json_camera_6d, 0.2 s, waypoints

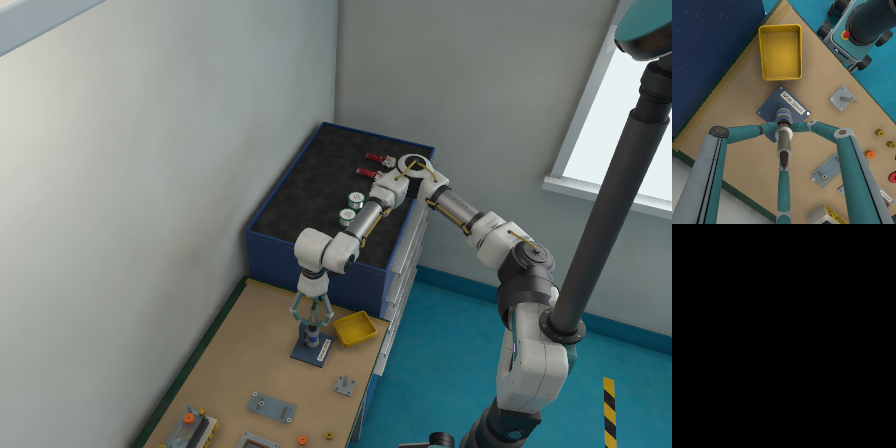R -63 267 1466, -3 73 68, -12 68 -73, 22, tips 0 -17 199, 14 9 199, -15 8 199. Camera 1340, 4 -73 -69
{"arm": {"position": [-0.063, 0.267, 1.466], "rotation": [0.992, 0.107, -0.068, -0.123, 0.677, -0.726], "gripper": 0.022, "thumb": [0.000, -0.017, 0.199], "index": [0.014, 0.009, 0.199], "middle": [-0.015, 0.008, 0.199]}}

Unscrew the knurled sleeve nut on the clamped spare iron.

{"arm": {"position": [-0.063, 0.266, 1.466], "rotation": [0.895, -0.286, 0.342, 0.445, 0.625, -0.641], "gripper": 0.006, "thumb": [0.000, -0.009, 0.197], "index": [0.003, 0.001, 0.195], "middle": [-0.002, 0.003, 0.195]}}
